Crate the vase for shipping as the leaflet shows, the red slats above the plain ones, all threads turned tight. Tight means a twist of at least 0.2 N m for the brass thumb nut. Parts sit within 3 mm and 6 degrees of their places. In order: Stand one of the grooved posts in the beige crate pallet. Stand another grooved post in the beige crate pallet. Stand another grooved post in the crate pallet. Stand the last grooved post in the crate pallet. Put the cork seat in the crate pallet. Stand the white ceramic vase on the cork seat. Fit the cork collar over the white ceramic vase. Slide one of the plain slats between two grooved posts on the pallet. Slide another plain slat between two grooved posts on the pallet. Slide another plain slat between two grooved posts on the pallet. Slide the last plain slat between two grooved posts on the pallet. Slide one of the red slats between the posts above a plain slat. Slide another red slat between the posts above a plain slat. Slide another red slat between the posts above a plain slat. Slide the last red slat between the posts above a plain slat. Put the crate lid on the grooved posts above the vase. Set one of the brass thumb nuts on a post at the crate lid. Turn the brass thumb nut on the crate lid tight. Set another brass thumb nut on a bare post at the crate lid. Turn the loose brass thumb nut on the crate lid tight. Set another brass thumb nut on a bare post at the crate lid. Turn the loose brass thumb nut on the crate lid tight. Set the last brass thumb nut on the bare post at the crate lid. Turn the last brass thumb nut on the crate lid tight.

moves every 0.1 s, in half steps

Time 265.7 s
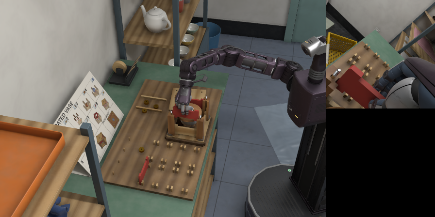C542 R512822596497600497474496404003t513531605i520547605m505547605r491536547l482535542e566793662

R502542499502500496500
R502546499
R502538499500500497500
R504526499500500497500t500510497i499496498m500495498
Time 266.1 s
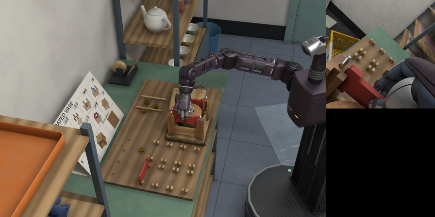C542 R512830596500600498474498404003t513531605i520547605m505547605r491536547l482535542e565798663

R504512499t500503499i500499499m500498499
Rt500499500i500501500m500501500
Rt500497500i500503500m500503500
Rt500495500i500505500m500505500
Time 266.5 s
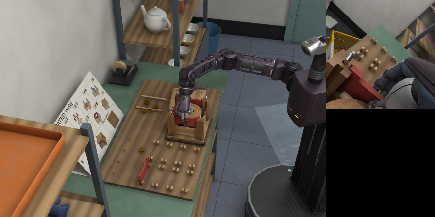C542 R512832596500600498474498403007t512529605i521549605m505548606r491536547l482535542e565799663

Rm500505499r500499504l500499503
Rt500498499r500499503
Ri499501500m500501500r500498505l501498505
Rt500501500r500500503l500500503
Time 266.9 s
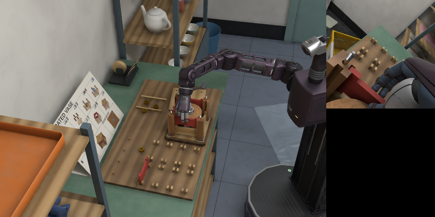C542 R512832596500600498474498404015t512525604i520553605m505553605r491535551l482534546e565799663

Rr500501503l500500502
Rr500500502l500500501
Rl500500501
hold
Rr500500501l500500501
R502488499
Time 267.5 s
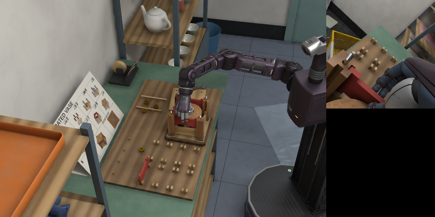C542 R512832596500600498474498403014t512526605i520553605m505553605r491534554l481534549e565799663

R502468499
R503446498r500499501
R503430498503500500500e505458479
R503430498
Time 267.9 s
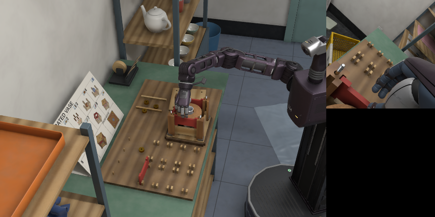C542 R512823596501600498474499403014t512526605i520553605m505553605r492534555l481534549e566794661

R503444498503500500500
R502466499503500500500l501499501
R502484499
hold
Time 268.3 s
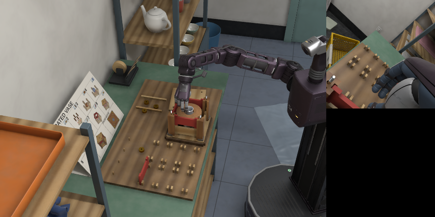C542 R512815596500600500474500403014t512526605i520553605m505553605r492534556l482533550e567789657

hold
hold
B503499503
B513497510
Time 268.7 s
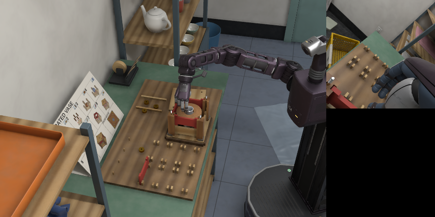C542 R512814595500600500475500403014t512526605i520553605m505553605r492534556l482533550e566789657

B526494520
B539491530
R492506496 B549490538
B555489542
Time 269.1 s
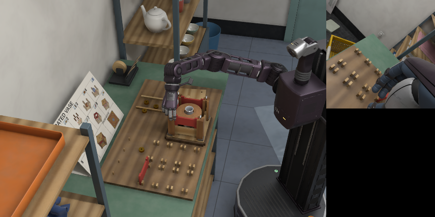C542 R496815579500600500484500401014t512526605i520553605m505553605r492534556l482533550e547789647

B557488544
B556489543
B549490538
B540491531
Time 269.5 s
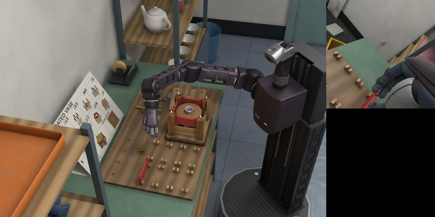C542 R477815555501600500497500400014t512526605i520553605m505553605r492534556l482533550e519789629

B529493522
B516497512
hold
hold
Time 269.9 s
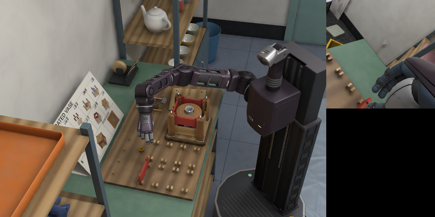C542 R474815549500600500500500400014t512526605i520553605m505553605r492534556l482533550e510789623

hold
hold
hold
hold
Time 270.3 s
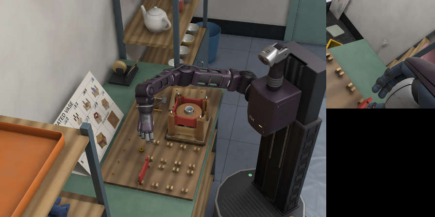C542 R473815550500600500500500400014t512526605i520553605m505553605r492534556l482533550e510789623

hold
R502506499500514500500t500497500i500503500m500503500
R497516495500530500500
R493526493500550500500
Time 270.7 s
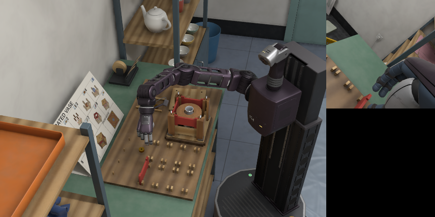C542 R473817549501600500485500401019t512524605i520555605m505555605r492534556l482533550e510789625

R491532491500566500500
R490540490500580500500e505482518
R489544488498588501500e510472500
R488546486500592503500e513472476
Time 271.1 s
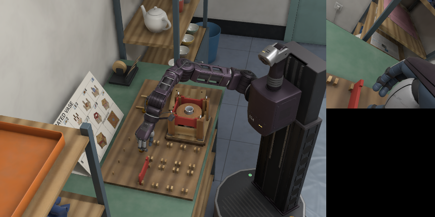C542 R470826547501600500434500425020t512523605i520556605m505556605r492534556l482533550e511786627

R486548488500592500500e514480454
R486548488500592500500
R486546488500592503500
R488544489500590503500
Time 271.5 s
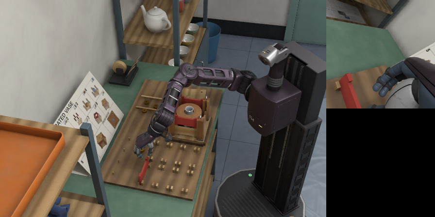C542 R467836545500600500402500481020t512523605i520556605m505556605r492534556l482533550e514784615

R488542489501584502500
R491538491501568502500
R497532492500550500500
R500528497500528500500e511520460
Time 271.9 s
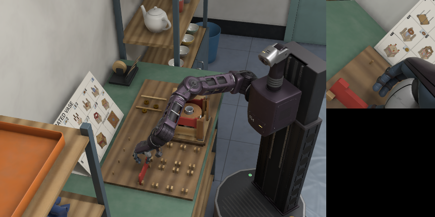C542 R464844543500600499403500524020t512523605i520556605m505556605r492534556l482533550e517791600

R502526499502512499500
R503516500
hold
hold
hold
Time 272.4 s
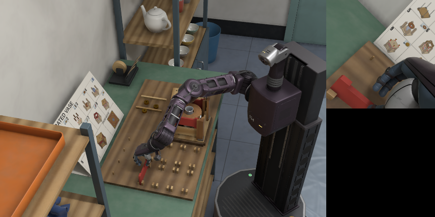C542 R464847543500600500404500527020t512523605i520556605m505556605r492534556l482533550e518792598

R500516497500500503500
R499534496
R500540497
R502532499
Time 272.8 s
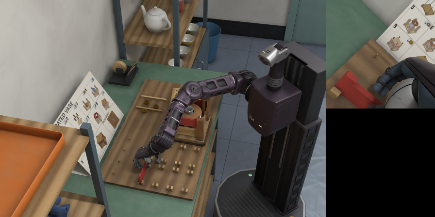C542 R464852543499600500404499527020t512523605i520556605m505556605r492534556l482533550e517796597

R503518500
R503506500
hold
Rt500506500i500496500m500495500
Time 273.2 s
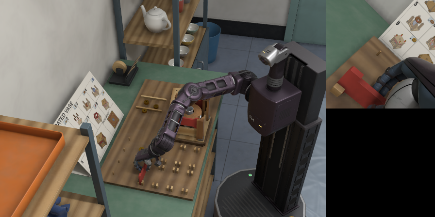C542 R464855543499600500404499527020t512523605i520556605m505556605r492534556l482533550e517797597

hold
Rt500506500i500496500m500495500
Rt500506500i500495500m500495500
Rt500505500m500495500
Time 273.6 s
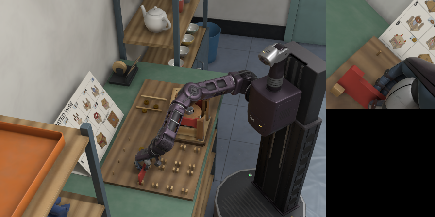C542 R464855543499600500404499527006t512530605i520550605m506549606r492534556l482533550e517797597

Ri500495500m500494500
Rt500500499m500500499
Rt501508497i500498499m500497498
Rt501513495i499498498m499496497r500500498l500500498
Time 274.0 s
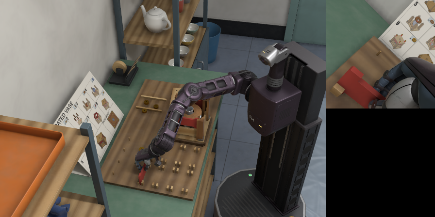C542 R464855543499600500404499527005t512531605i520548605m506548605r492533556l482533550e517797597

Rt502516495i499496498m499494497
Rt501514495i499495498r500500497l501500498
Rt501513496i499494498m500493497l501501498
Rr500500498
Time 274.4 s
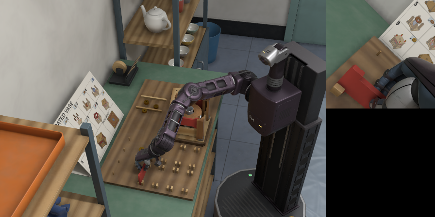C542 R464855543499600500404499527003t512532605i520548605m506548605r492533553l483533547e517797597

Rr500500498l500500498
hold
Rr500500498l500500498
R502488499
R503472500r500500498l500501498
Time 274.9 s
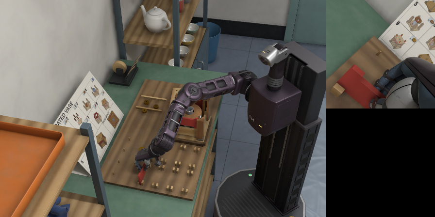C542 R464854543499600500404499527003t512532605i520548605m506548605r492533550l482533545e517797597

R503446500
R503422500
R503402500r500501499l500501499e515452497
R504388499e525444490
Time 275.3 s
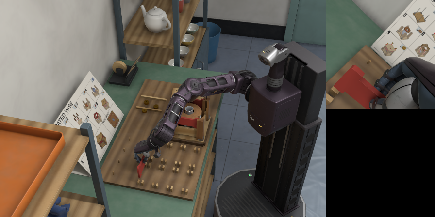C542 R464840543499600500404499527003t512532605i520548605m506548605r492534549l482534543e519790598

R504384499e533440481
R504388499e540446474
R504406499r500501499e540458470
R503430498e534476471
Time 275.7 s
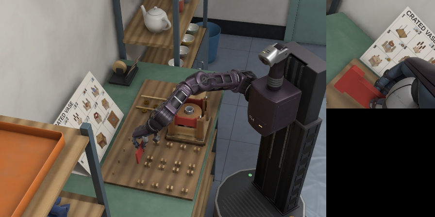C542 R464817543499600500404500527003t512532605i520548605m506548605r492534548l482535543e526779594

R502458499e521490478
R502480499
R503494500t502512496r499501500
hold
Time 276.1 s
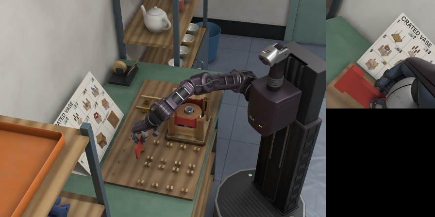C542 R464812543499600500404500527003t512532605i520548605m506548605r492535547l482535543e529777591

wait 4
R503500500
hold
hold
hold
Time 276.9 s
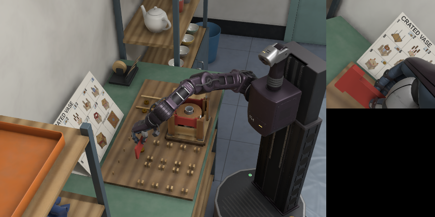C542 R464812543499600500404499527003t513532605i520548605m506548605r491536547l482535543e529777591

B498500497
B494501488
B487501476
B481502463
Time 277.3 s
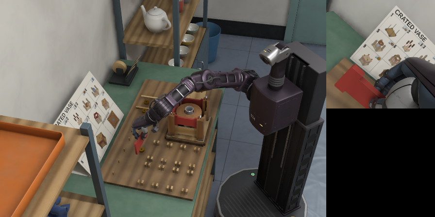C542 R464813552499600500405499532003t513532605i520548605m506548605r491536547l482535543e531777596

B475503452
B470504443
B465504435
B463505430
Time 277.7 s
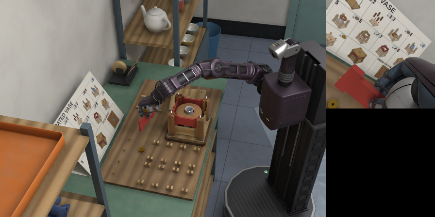C542 R470812587499600500413499549003t513532605i520548605m506548605r491536547l482535543e542777615

B461506426
B461506425
B462505427
B464505430
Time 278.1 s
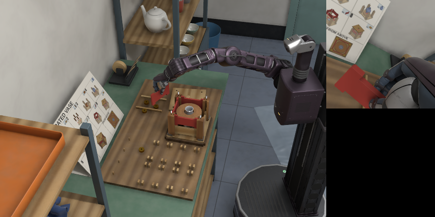C542 R486812626499600500426499567003t513532605i520548605m506548605r491536547l482535543e563777638

R502500499 B466505436
B470504443
B475503453
B481502464
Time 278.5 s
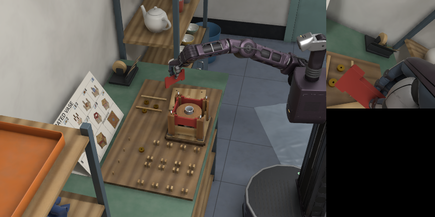C542 R503812652499600500438499578003t513532605i520548605m506548605r491536547l482535543e581777652

B487501475
B494501488
hold
hold
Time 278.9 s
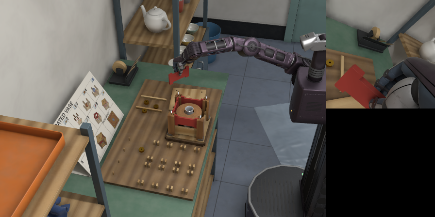C542 R506812657499600500440499580003t513532605i520548605m506548605r491536547l482535543e587777655

hold
Rt500513495
hold
hold
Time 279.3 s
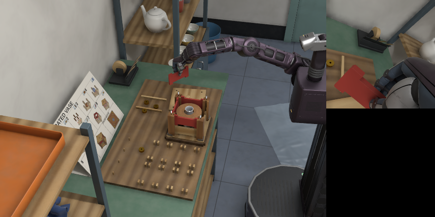C542 R506812657499600500440499580003t512532605i520548605m506548605r491536547l482535543e587777655

hold
R506480491501498502500
R515460480504492502500
R533458453509482506500
